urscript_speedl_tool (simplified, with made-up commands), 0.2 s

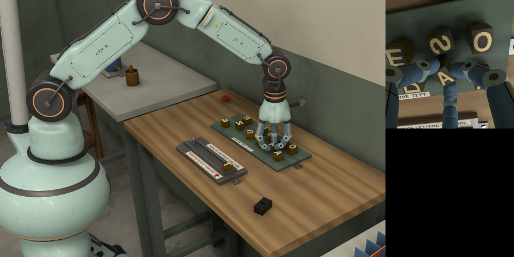R 184 722 1191, 0 100 0, -15 0 -99, 19, tips 0 -22 146, 8 5 145, -18 11 146. Base. Camera 756, -4 48 88, 100 8 0

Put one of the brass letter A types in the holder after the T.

speedl(in_tool([0.000, 0.000, 0.000, 0.00, 0.00, 0.00]), a=5)
rq_move(248)
set_thumb([0.000, 0.000, 0.000])
set_index([0.000, 0.000, 0.000])
set_middle([0.000, 0.000, 0.000])
set_base([0.000, 0.000, 0.00])
